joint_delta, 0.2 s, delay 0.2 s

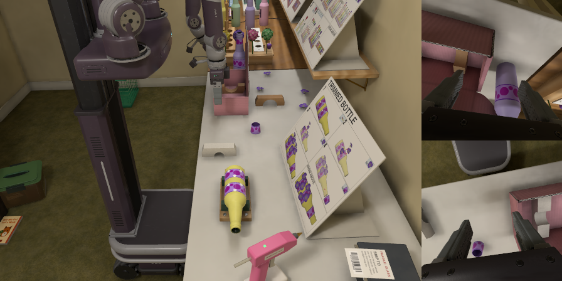R joints -39 42 34 99 4 4 35, 312 18 119, 0 1 -100, 0 100 1, 70. L joints 44 13 85 86 -33 -33 -7, 317 345 120, 49 6 -87, -8 100 2, 94. Torso joints 826. Base. Camera 370 -1209 777, -7 82 -57, 100 4 -5

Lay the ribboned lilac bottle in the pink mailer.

R671509501640450354379500 L711675475364244312498500 T499 B500500500
